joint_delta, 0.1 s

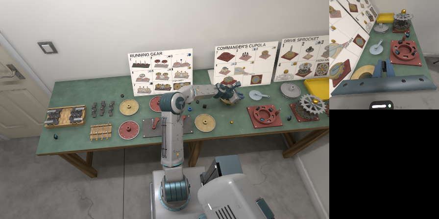R joints 88 52 -52 92 -29 13 -97, -416 -511 131, -83 -15 -54, -19 98 1, 11. Torso joints 521. Base. Camera 97 170 1127, -2 -53 -84, -100 8 -3

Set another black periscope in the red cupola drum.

R581537533405537578489489 B500500500
